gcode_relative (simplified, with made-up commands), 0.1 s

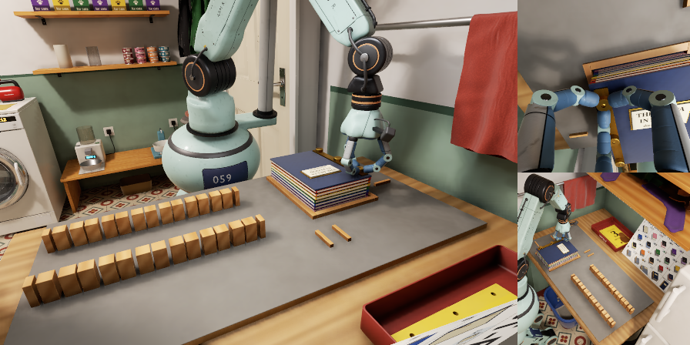R 385 220 74, 0 0 -100, -67 -74 0, 14, tips 0 -15 132, 13 7 132, -13 8 132. Base. Camera 884 -243 363, -84 36 -40, 41 91 -4

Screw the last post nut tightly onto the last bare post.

G91 G1 X0.0 Y0.0 Z1.0 A0.0 B0.0 C0.5 S0.2
M100 (thumb) 0.0 -3.5 2.0
M100 (index) 4.5 1.5 2.5
M100 (middle) -4.5 2.0 2.5
